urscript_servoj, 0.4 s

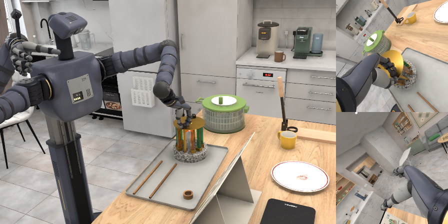R joints 86 64 -28 119 39 -94 124, 517 -382 647, 95 29 -13, 30 -95 5, 96, tips 15 -12 123, 21 106 124, 4 106 125, -13 107 122, -28 104 102. L joints 108 29 -118 97 82 -100 144, 544 223 190, 0 1 -100, -16 -99 0, 18, tips 15 -30 125, 24 -64 125, 6 -62 126, -10 -40 63, -21 -39 57. Torso joints 792. Camera 1409 -892 866, -60 70 -40, 77 63 -6
servoj([1.5083, 1.1166, -0.4910, 2.0799, 0.6750, -1.6486, 2.1650]) # right
rq_move(0) # right
set_thumb([0.015, -0.012, 0.123]) # right
set_index([0.021, 0.106, 0.124]) # right
set_middle([0.004, 0.106, 0.125]) # right
set_ring([-0.013, 0.107, 0.122]) # right
set_little([-0.028, 0.104, 0.102]) # right
servoj([1.8846, 0.5096, -2.0562, 1.6900, 1.4325, -1.7506, 2.5141]) # left
rq_move(208) # left
set_thumb([0.015, -0.030, 0.125]) # left
set_index([0.024, -0.064, 0.125]) # left
set_middle([0.006, -0.062, 0.126]) # left
set_ring([-0.010, -0.040, 0.063]) # left
set_little([-0.021, -0.039, 0.057]) # left
set_torso([0.792])

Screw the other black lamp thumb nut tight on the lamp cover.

servoj([1.5039, 1.1193, -0.4901, 2.0812, 0.6751, -1.6459, 2.1668]) # right
servoj([1.9693, 0.7433, -2.1266, 1.9920, 1.0785, -1.3586, 1.8955]) # left
rq_move(248) # left
set_thumb([0.016, -0.040, 0.122]) # left
set_index([0.023, -0.058, 0.124]) # left
set_middle([0.006, -0.058, 0.124]) # left
set_ring([-0.010, -0.040, 0.059]) # left
set_little([-0.021, -0.039, 0.054]) # left
